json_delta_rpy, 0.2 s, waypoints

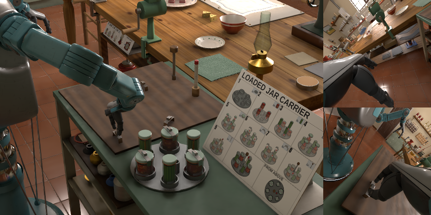R 284 -387 55, 0 0 -100, 25 97 0, 14, tips 16 26 124, 15 67 125, 7 43 74. L 435 333 137, 0 0 -100, -97 -23 0, 96, tips 15 12 123, 21 -106 124, 4 -106 125. Base. Camera -605 -1576 1036, 58 63 -52, 73 -68 -1

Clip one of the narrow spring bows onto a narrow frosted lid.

{"right": {"position": {"x": 0.0, "y": 0.0, "z": -9.0}, "rotation": {"roll": -0.1, "pitch": -0.1, "yaw": 0.0}, "grip": 0.11, "thumb": {"thumb_x": 0.0, "thumb_y": 1.0, "thumb_z": 0.0}, "index": {"index_x": -1.0, "index_y": 0.0, "index_z": 0.0}, "middle": {"middle_x": 0.0, "middle_y": 0.0, "middle_z": 1.0}}, "left": {"position": {"x": 0.0, "y": 0.1, "z": 0.0}}}
